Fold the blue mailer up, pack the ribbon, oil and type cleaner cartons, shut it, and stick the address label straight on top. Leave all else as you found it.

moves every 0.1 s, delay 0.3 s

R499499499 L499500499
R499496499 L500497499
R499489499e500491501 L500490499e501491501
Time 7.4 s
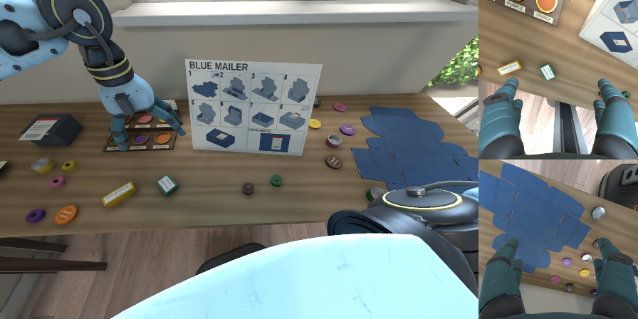C556 R649557324500600500406500465112t519434631i519566631m481566631r481434631e613517258 L450574319500600500594500535112t519566631i519434631m481434631r481566631e399531263 E480555

R500481498e500482500 L500481499e500481500
R500475498e500475500 L499475498e500474500
R500475498e501475500 L499476498e500475500
R499481499e500481500 L499481498e500481501
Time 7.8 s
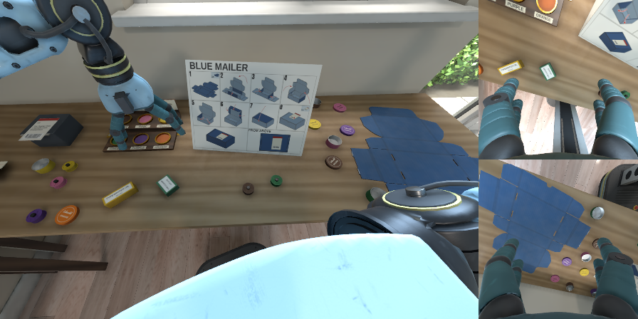C556 R649556324500600500406500465112t519434631i519566631m481566631r481434631e613517259 L450573319500600500594500535112t519566631i519434631m481434631r481566631e399531263 E480555

R499490499
hold
hold
hold
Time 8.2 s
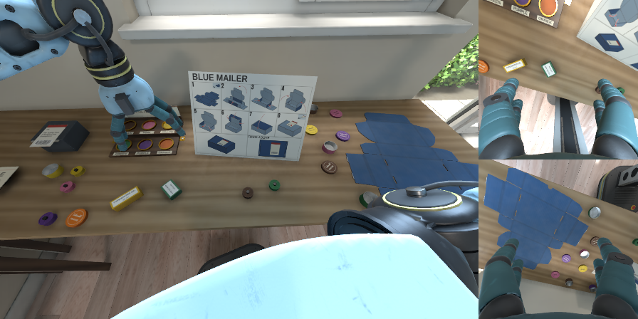C556 R649557324500600500406500465112t519434631i519566631m481566631r481434631e613517259 L450574319500600500594500535112t519566631i519434631m481434631r481566631e399531263 E480555

hold
B500499500
B499496498
B498491496
B497484493
B496478491
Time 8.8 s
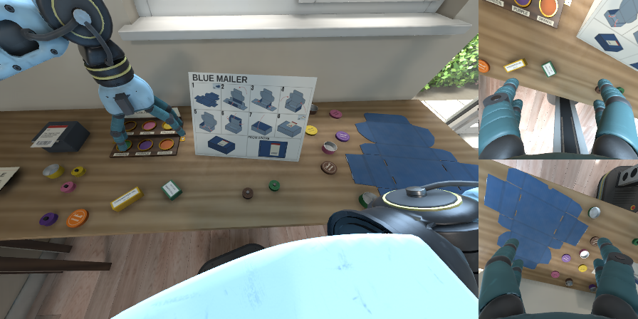C556 R650557324500600500406500465112t519434631i519566631m481566631r481434631e614517259 L450574319500600500594500535112t519566631i519434631m481434631r481566631e399531263 E480555

B495472488
B494467486
B492462484
B491458482
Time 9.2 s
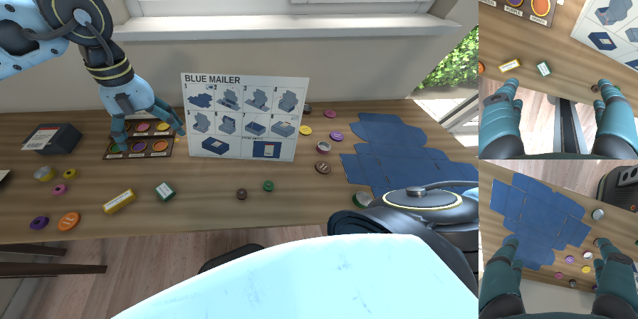C556 R650557324500600500406500465112t519434631i519566631m481566631r481434631e614517259 L450574319500600500594500535112t519566631i519434631m481434631r481566631e399531263 E480555

B490453480
B490449479
B489445477
B488441475
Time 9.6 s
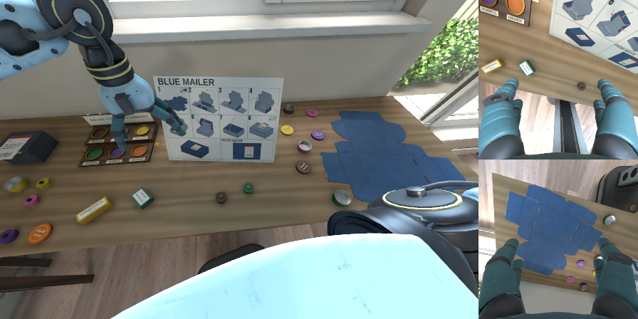C556 R650557324500600500406500465112t519434631i519566631m481566631r481434631e614517259 L450574319500600500594500535112t519566631i519434631m481434631r481566631e399531263 E480555

B487438474
B487436473
B487435472
B486434472
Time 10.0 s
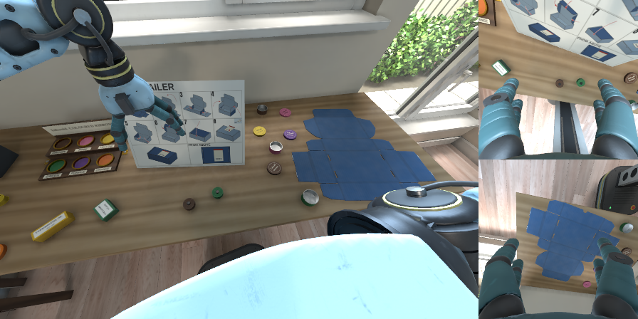C556 R650557324500600500406500465112t519434631i519566631m481566631r481434631e617517258 L450574319500600500594500535112t519566631i519434631m481434631r481566631e403531265 E480555

L499500499 B486433472
B486432471
B486432471
B486433471
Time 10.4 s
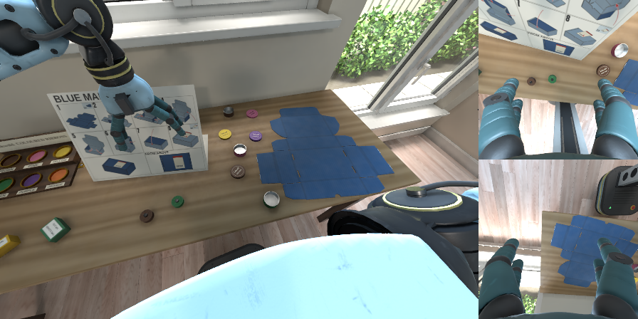C556 R650557324500600500406500465112t519434631i519566631m481566631r481434631e617517258 L450574319500600500594500535112t519566631i519434631m481434631r481566631e403531265 E480555

B486434472
B487436473
B487438474
B488441475
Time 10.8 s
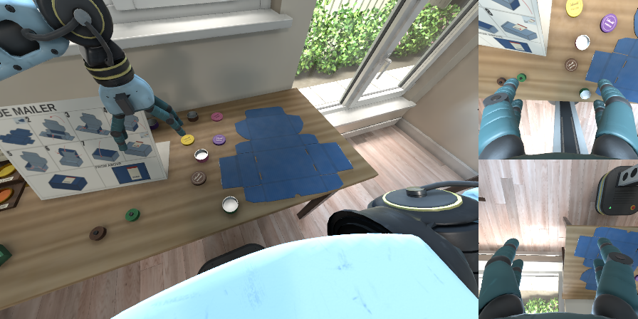C556 R649557324500600500406500465112t519434631i519566631m481566631r481434631e617517258 L450574319500600500594500535112t519566631i519434631m481434631r481566631e402531265 E480555

B488445477
B490449478
B491452480
B492456482
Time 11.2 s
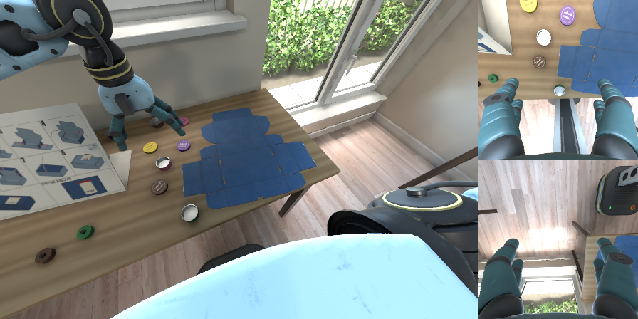C556 R649557324500600500406500465112t519434631i519566631m481566631r481434631e613517258 L449574319500600500594500535112t519566631i519434631m481434631r481566631e398531263 E480555

B492461484
B493467485
B494472488
B496478491
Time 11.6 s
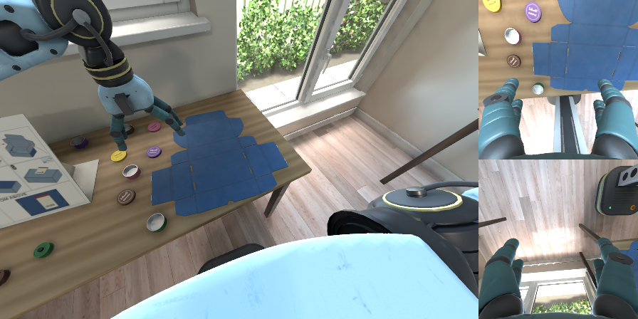C556 R649557324500600500406500465112t519434631i519566631m481566631r481434631e613517258 L449574319500600500594500535112t519566631i519434631m481434631r481566631e398531263 E480555

B497484493
B498490495
B499495498
hold
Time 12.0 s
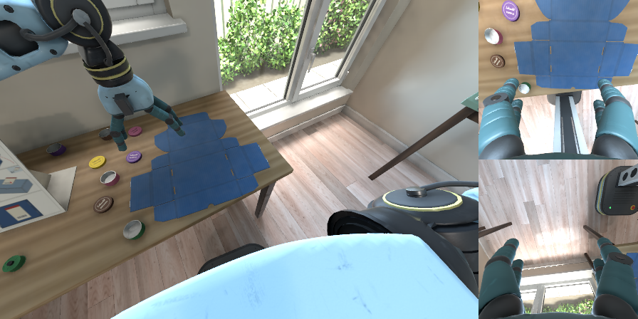C556 R649557324500600500406500465112t519434631i519566631m481566631r481434631e612517258 L449574319500600500594500535112t519566631i519434631m481434631r481566631e398531263 E480555

hold
hold
hold
hold
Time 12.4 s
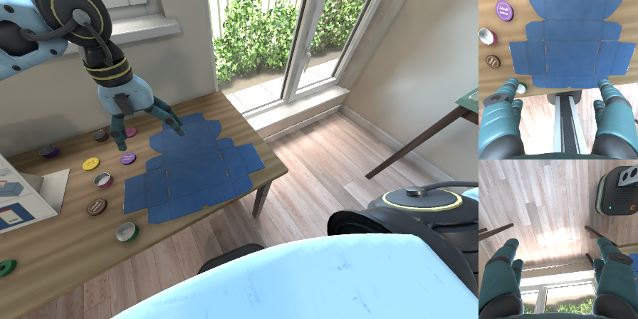C556 R649557324500600500406500465112t519434631i519566631m481566631r481434631e613517258 L449574319500600500594500535112t519566631i519434631m481434631r481566631e399531263 E480555

R500500499
R498504502
R496512508500499499500
R494525516501499498500e508513506
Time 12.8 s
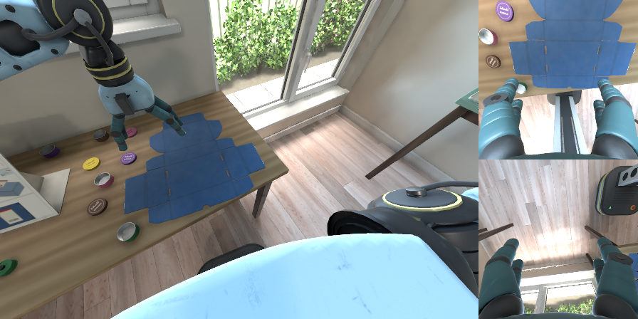C556 R650557324500600500406500465112t519434631i519566631m481566631r481434631e613517258 L450574319500600500594500535112t519566631i519434631m481434631r481566631e399531263 E480555

R490537526502498497500e512521509
R482547537504496497500e514528513
R470554549507493496500e515533519
R454558561510491496500e514539523
